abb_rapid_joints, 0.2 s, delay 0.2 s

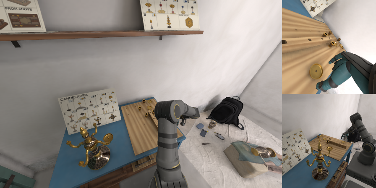R joints 15 43 -51 104 80 67 -119, 389 -294 67, -1 1 -100, 96 27 0, 44, tips 12 1 104, 13 78 106, 5 36 62. Torso joints 459. Base. Camera 22 127 707, 76 -29 -59, -36 -93 0
MoveAbsJ [14.5,42.7,-50.9,103.8,80.5,67.0,-119.3], vmax, fine, tool0;
g_MoveTo 43.6;
Set_thumb [12.4,0.7,104.5];
Set_index [12.7,77.5,105.6];
Set_middle [5.2,36.3,62.2];
Set_torso [458.9];
Set_base [0.0,0.0,0.0];

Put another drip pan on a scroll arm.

MoveAbsJ [14.6,42.9,-50.7,103.9,81.1,66.5,-119.4], vmax, fine, tool0;
g_MoveTo 43.8;
Set_thumb [12.3,0.8,104.5];
Set_index [12.7,77.7,105.6];
Set_middle [5.2,36.3,62.3];
Set_base [0.0,0.1,0.0];
